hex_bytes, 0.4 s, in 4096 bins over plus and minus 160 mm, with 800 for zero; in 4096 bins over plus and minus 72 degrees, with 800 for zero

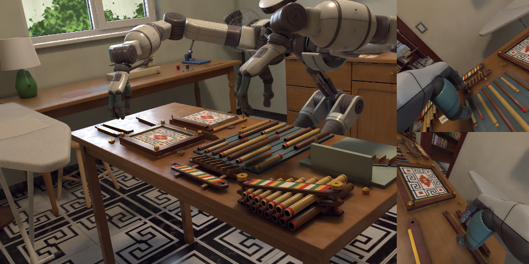R -349 390 1552, 2 100 0, -36 1 -93, 35, tips 21 31 153, 30 86 154, 6 85 154. L 139 287 1093, -1 100 0, 83 1 56, 58, tips 22 -19 153, 30 -97 155, 6 -97 155. Base. Camera 1265, -3 31 95, 99 10 0

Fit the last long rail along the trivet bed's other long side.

6178598C17FA7F6A37B5880080080080080080080080080080080080080080080083D800800800800800800800800800800800800
